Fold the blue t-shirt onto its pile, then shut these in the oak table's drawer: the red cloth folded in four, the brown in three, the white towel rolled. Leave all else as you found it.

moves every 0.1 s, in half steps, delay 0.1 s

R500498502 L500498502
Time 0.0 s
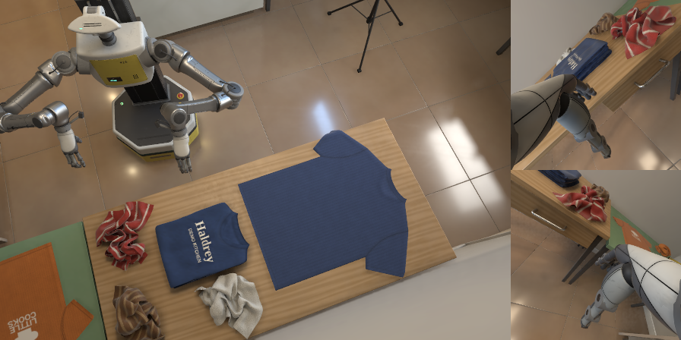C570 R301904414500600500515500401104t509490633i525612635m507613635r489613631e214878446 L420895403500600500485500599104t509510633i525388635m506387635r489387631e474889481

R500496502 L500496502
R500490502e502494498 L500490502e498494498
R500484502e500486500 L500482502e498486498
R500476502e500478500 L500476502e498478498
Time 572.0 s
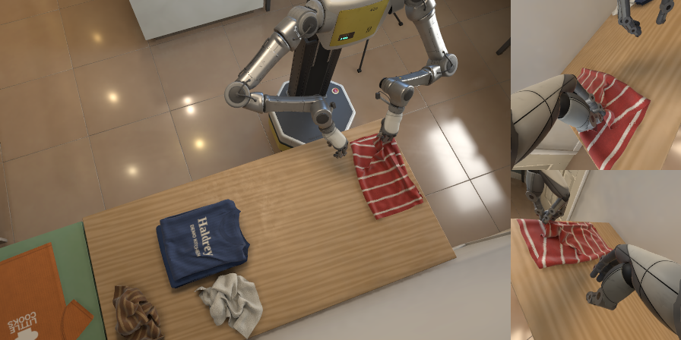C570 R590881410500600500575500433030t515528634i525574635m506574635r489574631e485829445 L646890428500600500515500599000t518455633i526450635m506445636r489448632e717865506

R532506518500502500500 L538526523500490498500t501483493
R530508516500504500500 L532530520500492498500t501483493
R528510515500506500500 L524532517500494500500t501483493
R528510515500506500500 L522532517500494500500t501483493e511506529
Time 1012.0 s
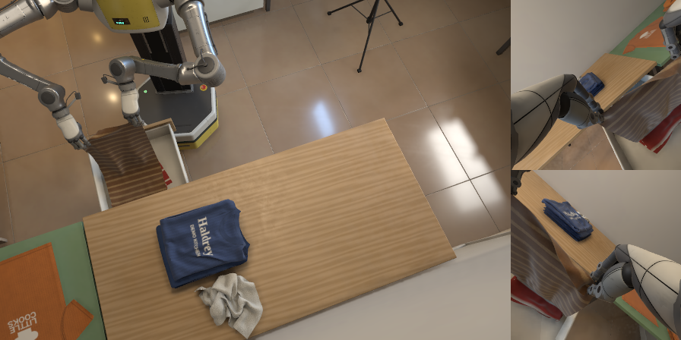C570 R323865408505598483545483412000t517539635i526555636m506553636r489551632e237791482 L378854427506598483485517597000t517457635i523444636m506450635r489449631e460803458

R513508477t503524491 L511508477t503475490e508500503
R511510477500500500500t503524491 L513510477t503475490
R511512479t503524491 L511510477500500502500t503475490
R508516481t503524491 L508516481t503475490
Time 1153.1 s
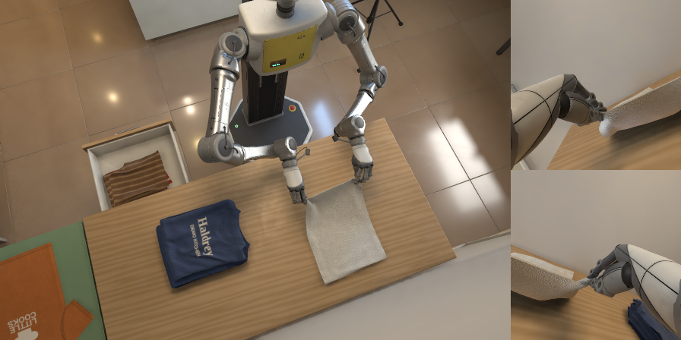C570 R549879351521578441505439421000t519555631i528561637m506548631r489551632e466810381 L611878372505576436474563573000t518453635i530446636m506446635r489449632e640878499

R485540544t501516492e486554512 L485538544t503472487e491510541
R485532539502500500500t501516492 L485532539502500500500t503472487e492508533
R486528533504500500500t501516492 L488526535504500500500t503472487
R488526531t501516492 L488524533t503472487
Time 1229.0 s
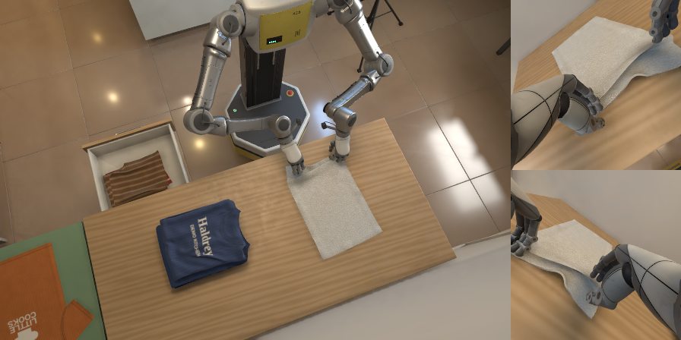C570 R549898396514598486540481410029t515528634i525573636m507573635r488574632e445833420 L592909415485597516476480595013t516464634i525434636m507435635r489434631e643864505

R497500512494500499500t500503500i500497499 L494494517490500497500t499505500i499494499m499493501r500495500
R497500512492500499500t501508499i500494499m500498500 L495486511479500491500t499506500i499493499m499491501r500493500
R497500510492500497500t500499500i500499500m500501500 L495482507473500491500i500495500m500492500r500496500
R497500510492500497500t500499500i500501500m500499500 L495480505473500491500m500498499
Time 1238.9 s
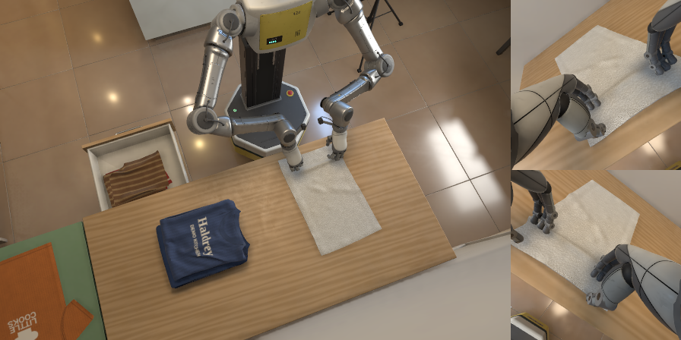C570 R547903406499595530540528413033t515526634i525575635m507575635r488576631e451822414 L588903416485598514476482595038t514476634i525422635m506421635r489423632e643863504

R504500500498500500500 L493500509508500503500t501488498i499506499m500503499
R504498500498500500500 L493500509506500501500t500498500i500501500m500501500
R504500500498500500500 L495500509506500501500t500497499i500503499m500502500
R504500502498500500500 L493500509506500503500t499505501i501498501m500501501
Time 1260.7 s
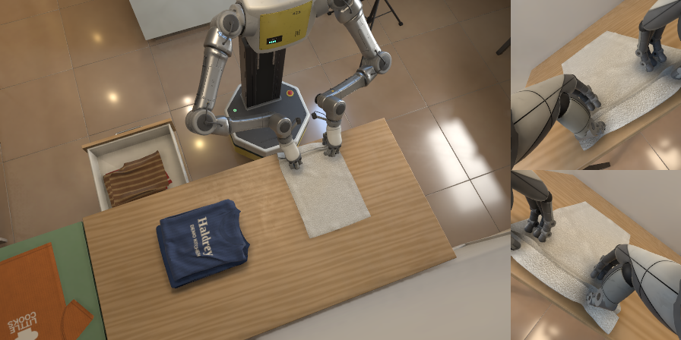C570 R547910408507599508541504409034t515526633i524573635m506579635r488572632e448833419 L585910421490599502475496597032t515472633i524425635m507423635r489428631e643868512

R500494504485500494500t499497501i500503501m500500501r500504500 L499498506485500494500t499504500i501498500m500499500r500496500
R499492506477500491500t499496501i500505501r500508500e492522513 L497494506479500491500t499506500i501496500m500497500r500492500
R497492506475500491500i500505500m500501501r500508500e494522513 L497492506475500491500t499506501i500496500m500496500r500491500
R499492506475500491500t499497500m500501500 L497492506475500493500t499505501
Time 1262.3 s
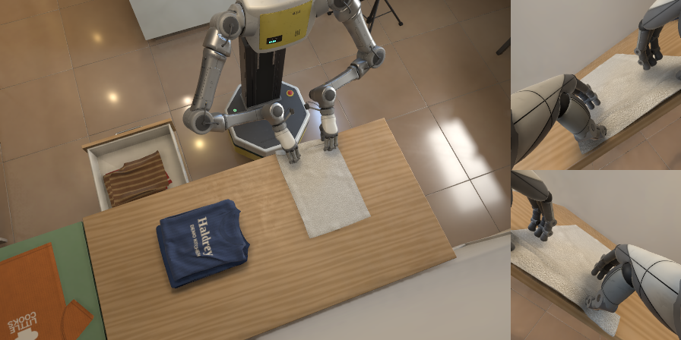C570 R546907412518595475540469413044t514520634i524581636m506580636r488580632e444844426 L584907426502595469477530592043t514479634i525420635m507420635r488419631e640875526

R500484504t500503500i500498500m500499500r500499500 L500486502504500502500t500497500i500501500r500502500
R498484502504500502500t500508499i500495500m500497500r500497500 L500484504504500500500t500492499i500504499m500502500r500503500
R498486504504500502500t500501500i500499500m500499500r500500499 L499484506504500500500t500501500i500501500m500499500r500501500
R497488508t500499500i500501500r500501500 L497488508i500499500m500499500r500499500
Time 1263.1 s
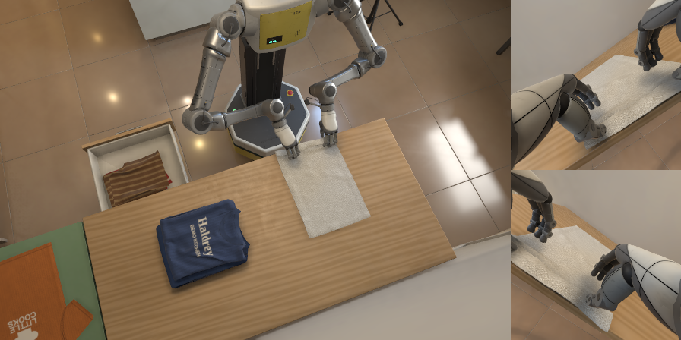C570 R545902415517596478540472413039t514524634i524578635m506579635r488579632e443842425 L583902429501596471476528593040t514477634i525422635m507420635r488421631e641874526

R493500523496500500500 L491498523
R496502520492500499500t499497500i500503500m500503500r500503500 L494502519494500497500t499504500i500496500m500497500r500496500
R496506514486500496500t499496500i500504500m500504500r500504500 L497508512486500496500
R497510510483500494500 L497512510481500494500
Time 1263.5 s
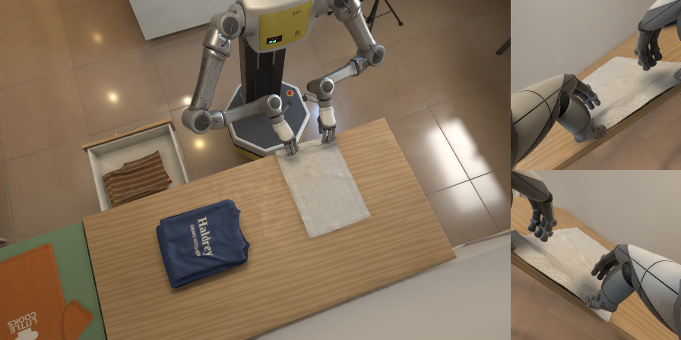C570 R543902420518595474540468414043t514521634i524580635m506580635r488581631e442845427 L581902433502595468477531592043t514479634i525420635m507419635r488419631e640876530

R497512510481500492500 L497512508481500494500e497506524
R497512508481500492500 L497512508481500494500
R497512506481500494500e505520513 L499512508481500494500
R497514508481500494500e507520511 L497512508481500494500
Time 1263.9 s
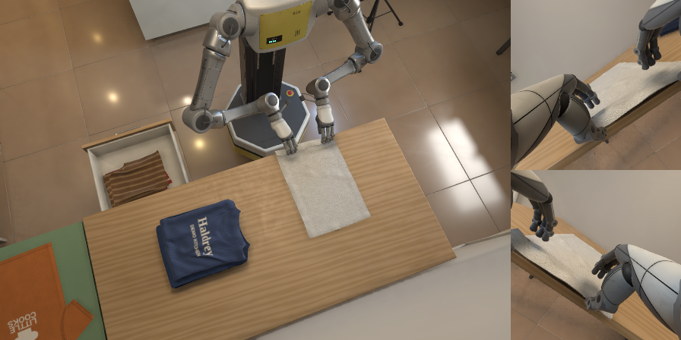C570 R543905421524588459537453420049t513518634i525584635m506583635r488584631e442852432 L581905434507588453479547586049t513482634i525416635m507417635r488416631e639878538

R499512508481500494500e507522513 L497512508481502494500
R499508508485500494500e505516511 L497508506485502494500
L500504504492500497500
R500500502
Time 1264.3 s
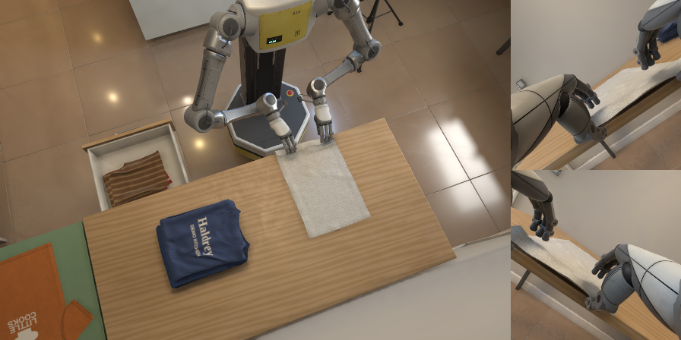C570 R542907422527582449535442426050t513518634i525584635m506583635r488584631e443855434 L581907435511582444482557580049t513482634i525416635m507417635r488416631e638879541

hold
hold
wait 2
R500498500
hold
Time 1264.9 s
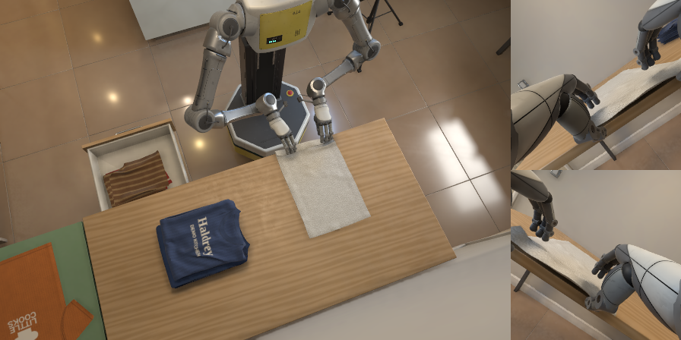C570 R542907422527581449535442427050t513518634i525584635m506583635r488584631e443855434 L581907435511581443482558579049t513482634i525416635m507417635r488416631e638879541

hold
hold
R500506504492500497500t500503500i500499500m500499500r500499500 L500506504492500497500t500498500r500501500
R497512506484500496500t501507500i500497500m500498500 L499512506485500494500t500493500i500503500m500501500
R497516508481500494500t500502500i500499500m500499500 L497516508481500494500t500498500i500501500m500500501
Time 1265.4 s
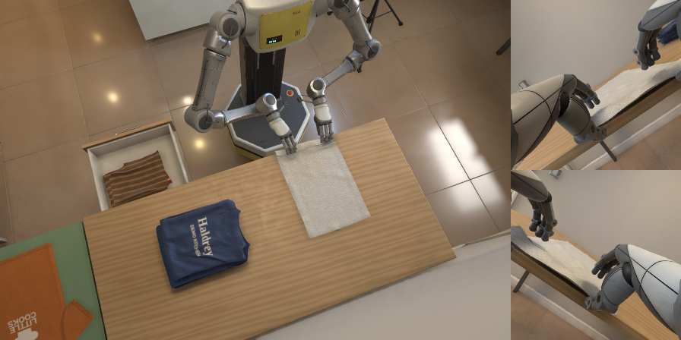C570 R543907421528580447534440428049t513518634i525584635m506583635r488584631e443856434 L581908435512580441482560578049t513482634i525416635m507417635r488416631e637879541

R497516508481500494500t500499500i500499500 L497516508481500494500t500495500i500503500m500501500
R497516508481500494500 L497516508481500494500t499503500i500499500
R499516506483500494500t500501500i500498500m500498500r500498500 L497516506482502496500t500500501i500501500m500502499r500502500
R498512504491500495500t500501500i500499500m500499500r500496500 L498514504490502497500t500501500m499500500r500504500
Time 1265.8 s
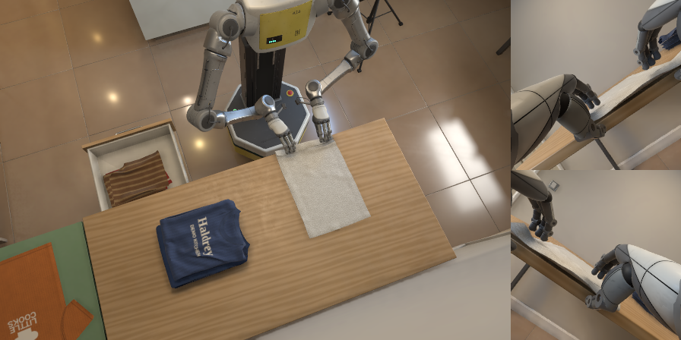C570 R542911422532570436531428438046t514520634i525582635m506582635r488583631e445861438 L581911436516570430485572568042t514477634i525419635m507418635r488417631e635881544

R500510502t500507499i500497499m500498499e508502499 L500510500t500494499i500504500m500501500
R500510500500500500500t500501500i500499500m500499500r500499500 L500508500t500499500i500501500r500501500
R500508500t500503500i500498500m500499500r500499500 L500508500500500500500r500501500
R500506500t500509499i500495500m500497500 L500508500t500494500i500503500m500502500r500504500
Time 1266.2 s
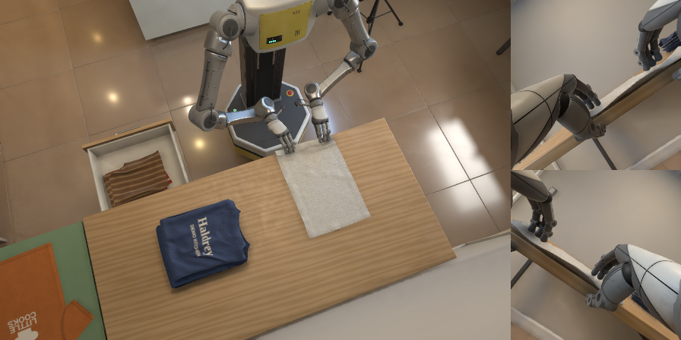C570 R542913422533566433530425441039t514524634i524579635m506580635r488580631e447862439 L580913436516566427487575565039t514475634i525421635m507419635r488421631e635881544

R500506502498500500500t500501500i500498500m500498500r500497500 L500506502498500500500t500499500i500501500m500501500r500501500
R500504504496500500500t500503500i500496500m500495500r500495500 L500504504496500500500t500497500i500504500m500504500r500504500
R497500506494500497500t500501501i500496500m500496500r500495500 L499500506492500497500t500497500i500505500m500507500r500505500
R497498506492500497500m500495500r500495500 L497498508492500497500i500505500m500510500
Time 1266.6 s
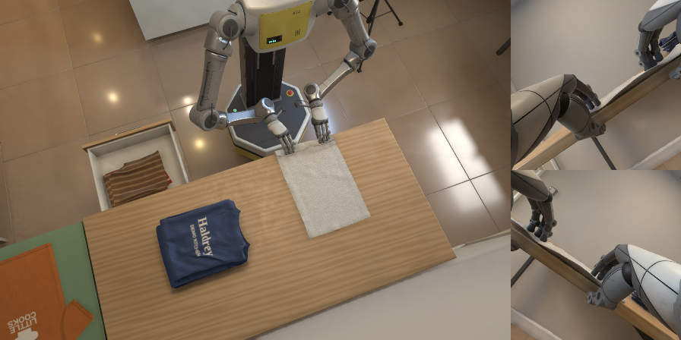C570 R542915422533565432530424442034t515527634i525577635m506578635r488577631e447863440 L580915436516565426487576564037t515474634i525422635m507420635r489423631e634881544

R497498508490500497500t500503500i500495500m500495500r500495500 L497498508492500497500t501496500i500505500m500505500r500505500e501500494
R497498508490500497500t501503500i500495500m500495500r500496500 L497498508490500497500t501497500i500505500m500505500r500504500e501500492
R499498508492500497500i500495500m500495500r500497500 L499498506490500497500i500505500m500505500
R499496508492500497500t500505499i500497499m500499499r500496500 L499498506492500497500t500495499i500504499m500503499r500504500
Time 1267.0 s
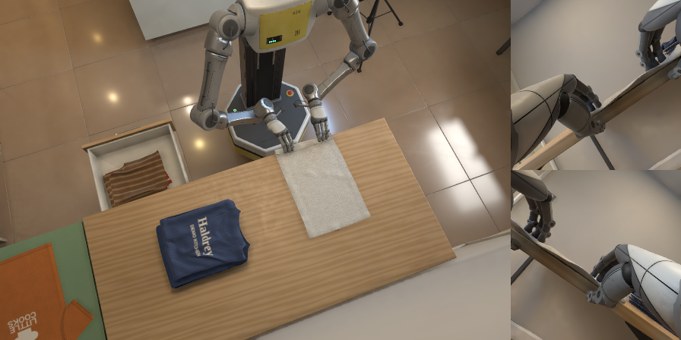C570 R542914424535559427527419448025t515531634i525572636m506572636r488571632e448865441 L580914437518559421489581558025t515469634i525427636m507427636r489429632e634882543

R497496506492500497500t500499500i500498500m500498500r500498500 L497498506494500497500t500501500i500502499m500502499r500502500
R498496502498500500500t500502500i500496500m500496500r500496500 L498496504498500500500t500498501i500505500m500505500r500505500
R500492500504500502500t500502500r500496500 L500492500504500502500t500498501i500504500m500505500
R500490498506500503500i500494500m500495500 L500492498508500503500i500504500m500505500
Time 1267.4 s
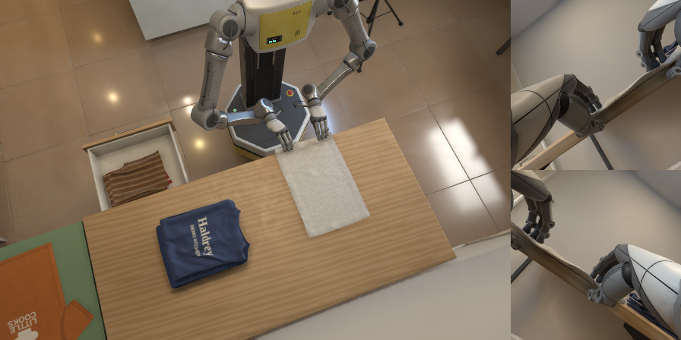C570 R542914424536556425526417450021t516532634i525570636m506570636r488568632e448866442 L580914438519556419490583555022t516468634i525430635m507430635r489432632e634882543

R500492500508500503500t501503501i500494500m500494500r500496500 L500492500508500503500t501494500i500506500m500506500r500504499
R500494500508500503500t500503501i500494500m500494500r500494500 L500494500508500501500t501494500i500505500m500506500r500506500
R500494500506500501500t501503500i500493499m500494499r500494500 L500496500506500501500i500505500m500506500r500506500
R500496500506500501500t501506499i500493499m500494499r500494499 L500496502506500503500t501495500i500507500m500507499r500505500
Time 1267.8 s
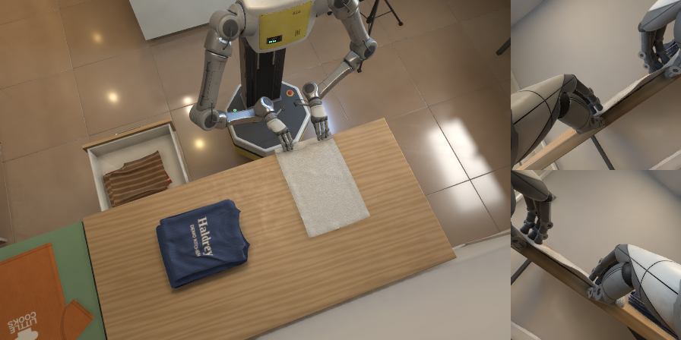C570 R542912424534561428528421446011t516536635i525564636m506563636r488563632e447864441 L580913437518561423489579560010t516462635i525436636m507435636r489437631e635881544

R500498502506500503500t501506500i500493500m500494500r500493499 L502498502506500503500t501495500m500508499r500507499
R500498502506500503500i500493500m500494500e501492492 L500498502506500503500t501494499i499508499m500508498r500507499
R500498502t501506500i499494499m500493499r500494500 L500498502t501493499i499509498m499503498r500507499
R500498502502500500500t501504499i499497498m500491498 L500500500504500500500t501495499i499506498m499505498r500506499
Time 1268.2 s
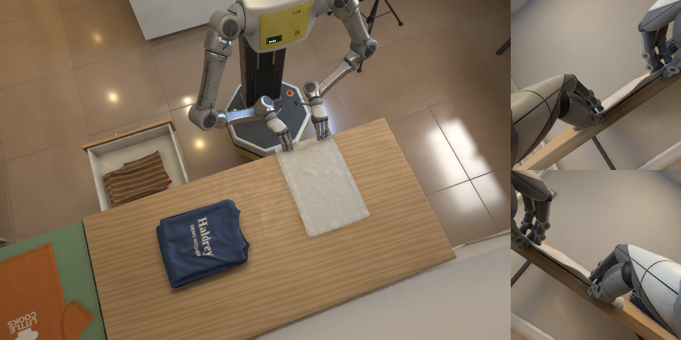C570 R542912424533564431529423443005t516538636i526559637m507560637r488556632e446863440 L580912437516564425487577563004t517459635i526439637m507439637r488443632e635881544

Rt502511497i498492497m500495497 Lt501488496i498509497m499507497
Rt503520494i498488496m499493496 L500500502t502480492i497514494m500510496r500504498
Rt504529490i497485494m499491495r500497499 Lt503474489i496517493m499511495r500505498
Rt504529489i496485494 Lt503475490
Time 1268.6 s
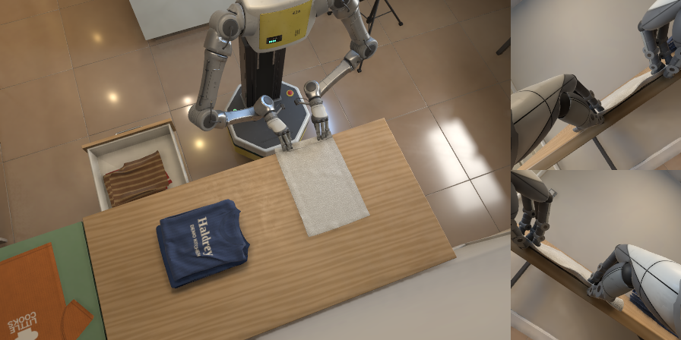C570 R542911424533565432529424442003t516537636i525555636m507557636r488554633e446863439 L580911437516566426487575564002t517458635i526440637m507440637r488445632e635881544

Rt503528489 Lt503475490
R500502500t503528490 Lt503475490i497515494
Rt503527490 Lt503475490
R498500500504500502500t503527489 L500502500504498502500t503475490
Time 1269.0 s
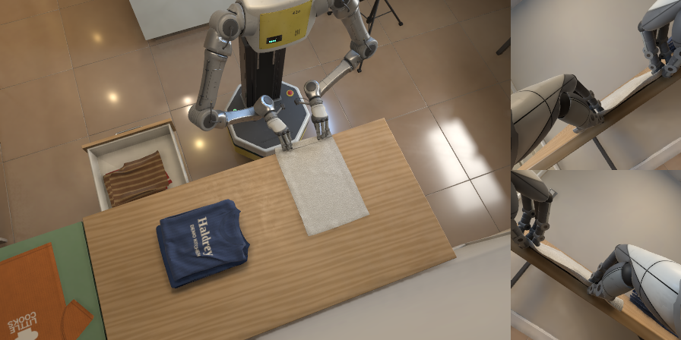C570 R542911424533565432529424442001t517539636i524556636m507557636r488554633e446863439 L580911437516566426487575564001t517458635i525441636m506441637r488447632e635881544

R498496498515500506500t503527489 L502498500513498506500t503475490
R500492496525502509500t503527489 L502494498523500509500t503475490
R500492496527500509500t503527489i498484493 L500490498527500509500t503475490
R500490496527500509500t503527489e490472479 L500490498529500510500t503475490r501503499e506496487
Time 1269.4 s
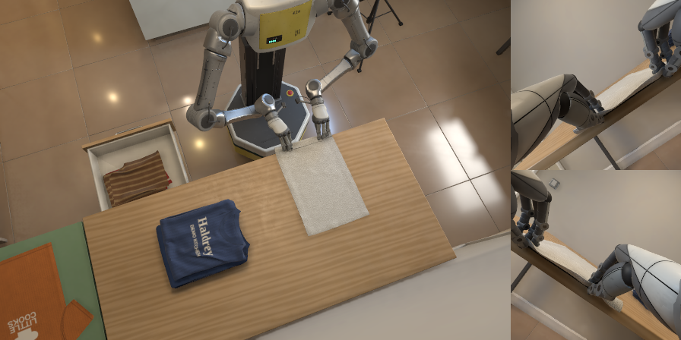C570 R542911424530575441533434433001t517539636i524556636m507557636r488553632e444860438 L580911437513575435484566573001t517458635i526442636m506441636r488448631e635881545

R500488498529500510500t503527490e495472477 L500490498529500511500t503475490e508494481
R500490498529500511500t503527490i495485494e494472479 L502488496527498511500t503475490e507496477
R500490496529500511500t503527490e496472481 L502488496527498509500t503475490m500509496r500502499
R503490494529500510500t503527490e496470479 L500492496529500510500t503475490
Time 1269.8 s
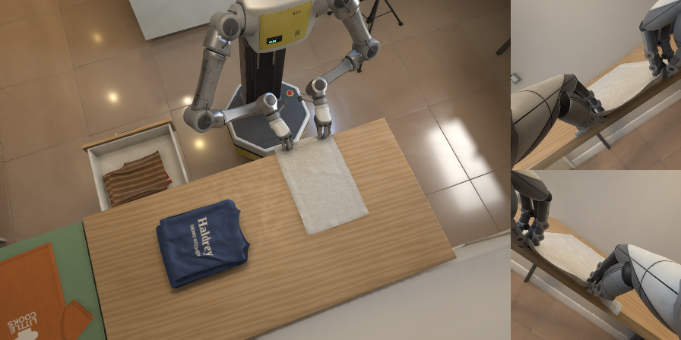C570 R542909423524588458537452420000t517540636i526555636m507557636r488552632e442855434 L580909437507588452479548585000t517458635i526442636m506442636r489450631e637880542

R503492494529500510500t503527490e499468478 L501492494531500510500t503475490
R503492494529500511500t503527490e501466476 L503492494531500510500t503475490
R501492494531500512500t503527490i497485494e503464476 L503494494531500510500t503475490
R501492494531500510500t503527490e503460474 L503494494531500510500t503475490
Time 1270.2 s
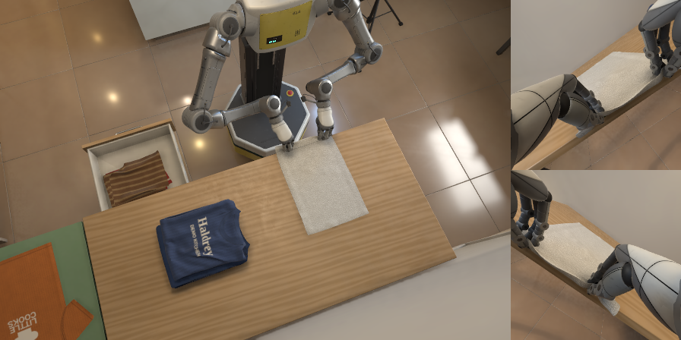C570 R542908423516597480540475412000t517539636i524555636m507556636r488552632e442848429 L580909436499597474477525594000t517458635i526442636m506442636r489451630e639878534

R500494496529500510500t503527490 L503494494529500510500t503475490
R501494494529500511500t503527489 L503494494529500510500t503475490
R503494494531500512500t503528489 L502494496531500510500t503475490
R503492494531500512500t503528489 L503494494531500510500t503475490
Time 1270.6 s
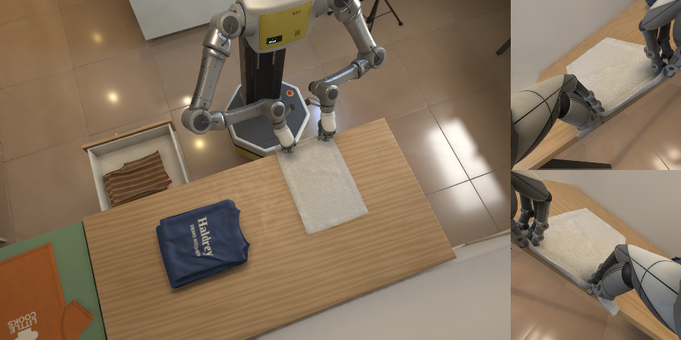C570 R542908422508600502541499409000t517539636i523555636m507556636r488551632e443840424 L581908435492600496476502597000t517459635i526442636m506442636r489451630e641875525

R503494494529500511500t503528489m499492496 L503496494531500510500t503475490
R503494492529500510500t503528489e517456476 L503496494531498510500t503475490
R501496492531500510500t503528489e519454476 L503496492531500510500t503475490
R501496490531500512500t503528489 L503498490531500510500t503475490
